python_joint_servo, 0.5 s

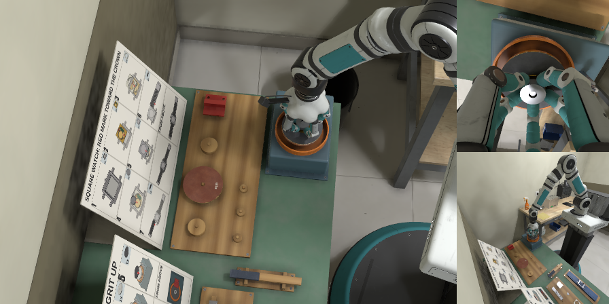R joints 12 33 118 0 29 106, 505 -97 138, 0 0 -100, -48 -88 0, 27, tips 0 -22 146, 21 -6 146, 13 18 146, -12 18 146, -21 -5 147. Torso joints 830. Base. Camera 349 761 1778, 16 -40 -90, -94 -35 -1
arm.servo_j([0.217, 0.569, 2.062, 0.003, 0.512, 1.848])
arm.gripper.move(0.027)
arm.move_thumb(0.000, -0.022, 0.146)
arm.move_index(0.021, -0.006, 0.146)
arm.move_middle(0.013, 0.018, 0.146)
arm.move_ring(-0.012, 0.018, 0.146)
arm.move_little(-0.021, -0.005, 0.147)
torso.move(0.830)
base.move(0.000, 0.000, 0.000)

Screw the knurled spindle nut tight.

arm.servo_j([0.216, 0.568, 2.064, -0.003, 0.508, 2.197])
arm.gripper.move(0.013)
arm.move_thumb(0.000, -0.008, 0.139)
arm.move_index(0.002, 0.001, 0.135)
arm.move_middle(0.004, 0.002, 0.136)
arm.move_ring(-0.003, 0.002, 0.136)
arm.move_little(0.001, -0.001, 0.135)
